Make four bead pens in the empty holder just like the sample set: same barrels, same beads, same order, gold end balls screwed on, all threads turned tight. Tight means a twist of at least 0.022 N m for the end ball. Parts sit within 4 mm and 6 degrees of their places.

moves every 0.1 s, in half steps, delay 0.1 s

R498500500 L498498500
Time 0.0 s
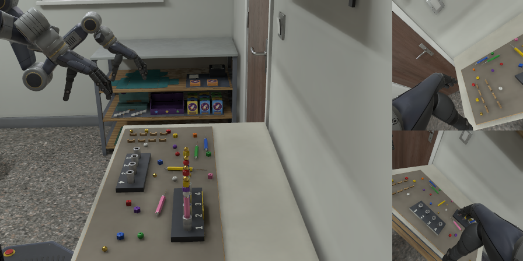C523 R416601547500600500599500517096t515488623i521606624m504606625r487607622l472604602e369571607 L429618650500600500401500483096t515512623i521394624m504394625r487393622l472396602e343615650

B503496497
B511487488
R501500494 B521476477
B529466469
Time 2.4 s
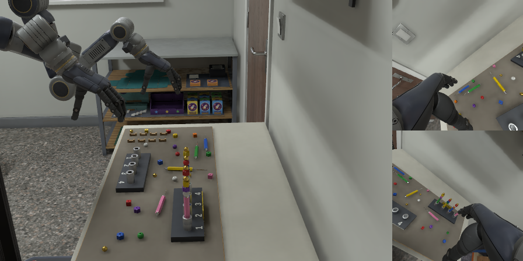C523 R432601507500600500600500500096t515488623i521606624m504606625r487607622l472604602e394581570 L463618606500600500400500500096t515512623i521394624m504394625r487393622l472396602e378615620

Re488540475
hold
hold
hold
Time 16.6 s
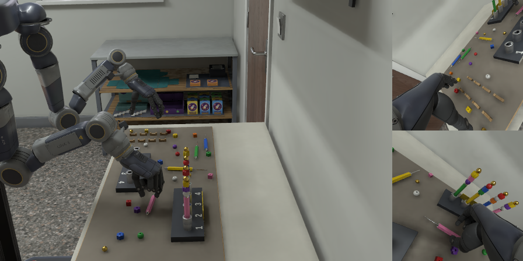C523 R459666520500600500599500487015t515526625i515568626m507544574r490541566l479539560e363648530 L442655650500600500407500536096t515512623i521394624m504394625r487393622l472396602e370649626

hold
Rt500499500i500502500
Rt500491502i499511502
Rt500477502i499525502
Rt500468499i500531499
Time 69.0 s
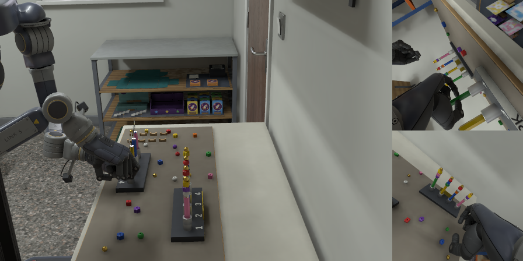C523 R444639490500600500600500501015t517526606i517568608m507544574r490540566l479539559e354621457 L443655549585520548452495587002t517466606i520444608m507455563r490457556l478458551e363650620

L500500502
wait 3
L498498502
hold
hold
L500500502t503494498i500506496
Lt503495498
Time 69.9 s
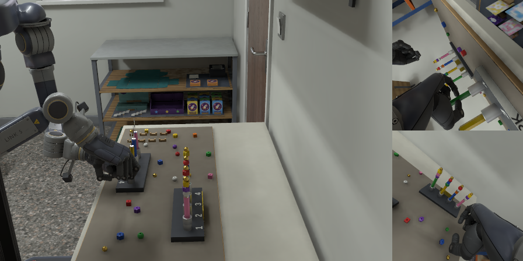C523 R444639490500600500600500501015t517526606i517568608m507544574r490540566l479539559e354621457 L443655549585520548452495587002t517466607i520444608m507455563r490457556l478458551e363650620

Lt501497499i500503498
L500504502t499500500i501500500
Lt499502500i500498500
L500504502t500504501i500497500
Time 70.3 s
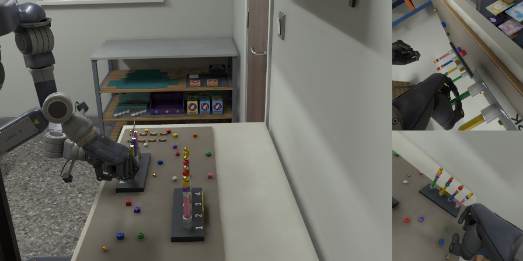C523 R444639490500600500600500501015t517526606i517568608m507544574r490540566l479539559e354620457 L443656549585520548452495587002t516467606i520443608m507455563r490457556l478458551e363650620

Lt500505501i500495500
Lt500508500i499491500m500501503r500502502l500501502
Lt500506500i499492500m500501507r500503504l500501503
Lt500502499i498494500m500501509r500502506l501502506
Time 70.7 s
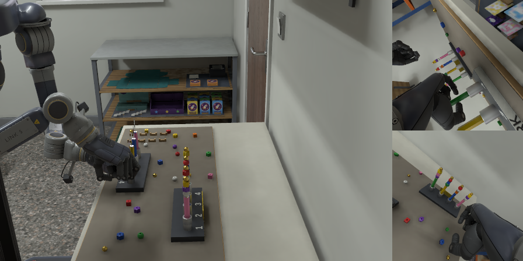C523 R444639489500600500600500501015t517526606i517568608m507544574r490540566l479539559e354621457 L444656549585520548452495587014t517475607i519435608m507456565r490459558l478459552e363650620

Ll500501504
Lm499500505r500500503
Lr500500502l500500502
Lr500500502
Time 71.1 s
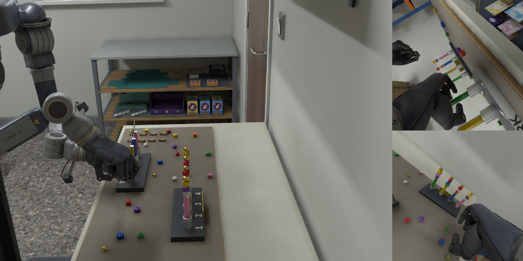C523 R444639489500600500600500501015t517526606i517568608m507544574r490540566l479539559e354621457 L444656549585520548452495587014t517474606i517432608m506457573r490460563l478460556e363650620

L494498499m500500501r500500502
L487498495r500500502l500500502
L479492490r500500502
L474480487
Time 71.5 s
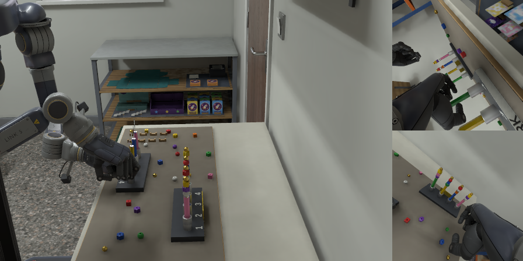C523 R444639490500600500600500501015t517526606i517568608m507544574r490540566l479539559e354621457 L441655547585520548452495587014t517474606i517432608m506457574r490460565l478461559e363650620

L478454490l501500501
L485426495
L492406499
L496402499
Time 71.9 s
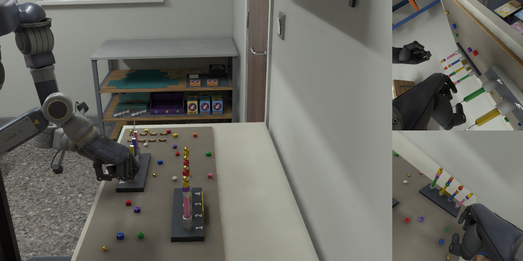C523 R444639489500600500600500501015t517526606i517568608m507544574r490540566l479539559e354621457 L438641546585520548452495588014t517474606i517432608m506457574r490460566l479461560e366649616

L500416502
L499438504
L498464502t501500500
L498486502
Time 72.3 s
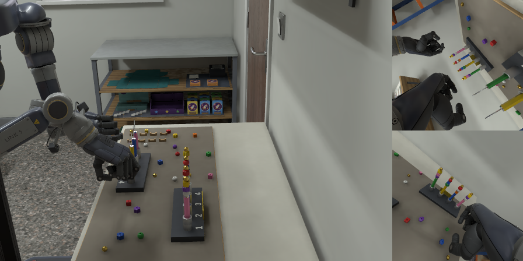C523 R444639489500600500600500501015t517526606i517568608m507544574r490540566l479539559e354621457 L438627546585521548452495587014t517474606i517432608m506457574r490459566l479461560e371648611

hold
hold
R498500502 L498502502
R498510502e502512500 L498512502e500512498
R498526502e502526498 L498526502e500526498
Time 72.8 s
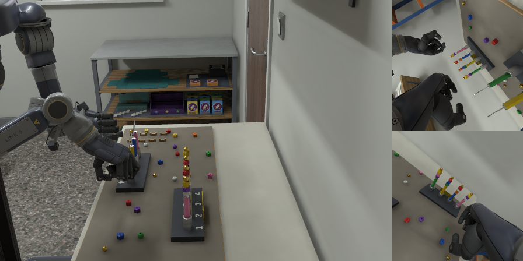C523 R444640489500600500600500501015t517526606i517568608m507544574r490540566l479539559e354622457 L438627546585520548452495587014t517474606i517432608m506457574r490459566l479461560e371649611

R498534502e502534498 L500534502e502536498
R498530502e502532498 L500528502e502532498
R498516502e502520500 L498516502e500518498
R498502502500500500500
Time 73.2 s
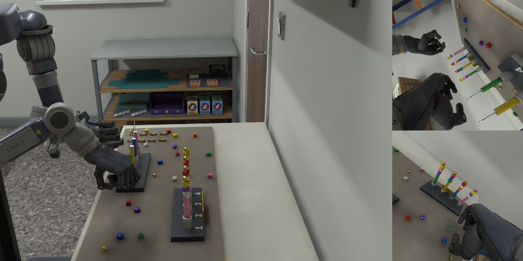C523 R444647489500600500600500501015t517526606i517568608m507544574r490540566l479539559e354628457 L438634546585520548452495587014t517474606i517432608m506457574r490459566l479461560e371655611

hold
hold
R500500502
hold
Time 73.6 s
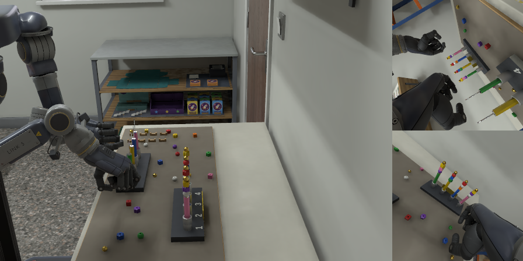C523 R444647489500600500600500501015t517526606i517568608m507544574r490540566l479539559e354628457 L438634546585520548452495587014t518474606i517432608m506457574r490459566l479461560e371655611

Lt500501502i499499503
Lt501507510i498491512
Lt501521517i497476517
Lt499531515i499468512
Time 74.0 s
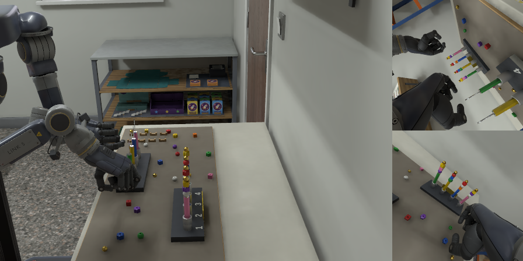C523 R444647489500600500600500501015t517526606i517568608m507544574r490540566l479539559e354628457 L438634546585520548452495587027t518481616i515422620m506457574r490459566l479461560e371655611

Lt500529508i500474504
Lt498519500
Lt498509499i501495499
Li500498500
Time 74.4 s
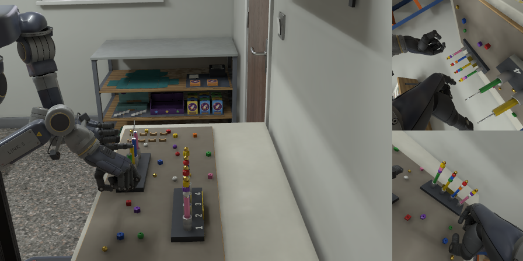C523 R444647489500600500600500501015t517526606i517568608m507544574r490540566l479539559e354628457 L438634546585520548452495587069t517510623i515395624m506457574r490459566l479461560e371655611

hold
L499496504t499487501i499514501
L501490506498498502500t500483502i500512502
L505482515495496505500i500512501
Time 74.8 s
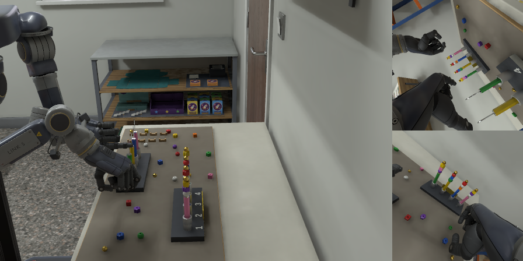C523 R444647489500600500600500501015t517526606i517568608m507544574r490540566l479539559e354628457 L438633546585521549451496587055t515502624i515406626m506457574r490459566l479461560e371655611

L511478529490494510500t500488500i501511500
L519478542483492515500t499489500i500511500
L524482555478490520500t500489500i500510500
L529488562475488524500t500489500i500511500
